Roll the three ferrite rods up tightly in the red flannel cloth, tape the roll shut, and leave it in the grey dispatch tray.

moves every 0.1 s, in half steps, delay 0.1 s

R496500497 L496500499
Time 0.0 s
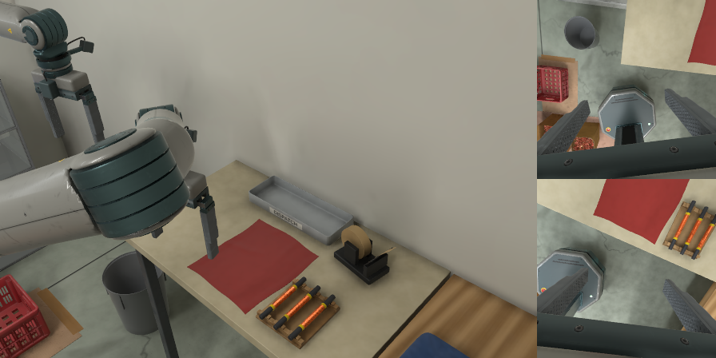C536 R444675438500600500586500450128e451579358 L377653508500600500587500450128e296582540

B502497498
B506490494
B512481489
R504502499 B518471483
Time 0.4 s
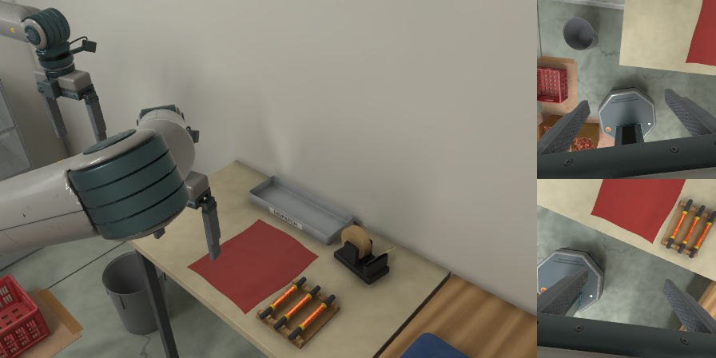C536 R446675437500600500586500449128e452579357 L380653507500600500586500449128e299582540

B524462477
B528454472
B531449469
B533445467
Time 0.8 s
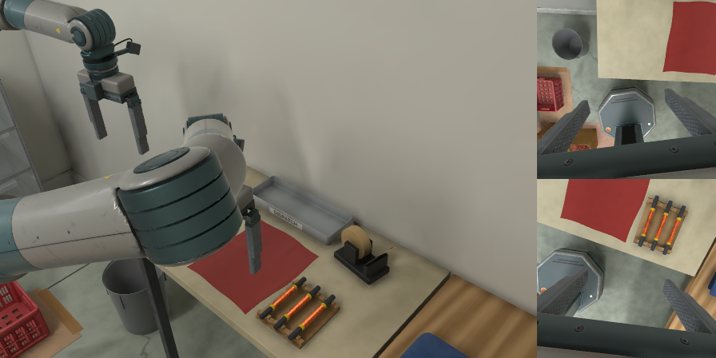C536 R468675426500600500582500443128e467579347 L407653501500600500582500443128e326582540

B535443465
B535441464
B535442465
B533445467
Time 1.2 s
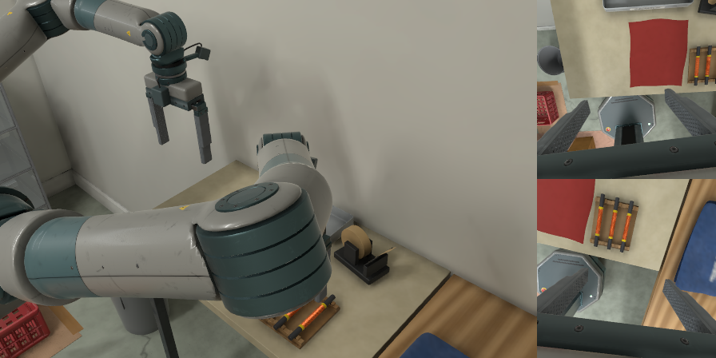C536 R503676406499600500575500434128e493580326 L451654488499600500575500434128e379583534

B530451470
B526457474
B522465478
B517474483
